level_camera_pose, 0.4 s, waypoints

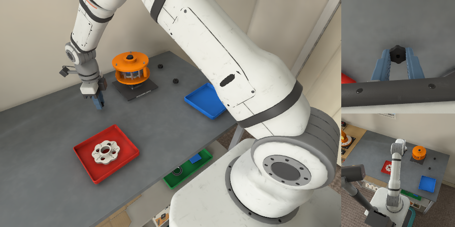R -279 507 546, 0 100 0, -1 0 100, 23. Base. Camera 541, 0 72 70, 100 0 0
R430627387500600500499500600023 B500500500

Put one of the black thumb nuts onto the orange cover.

R431601388500600500464500593015
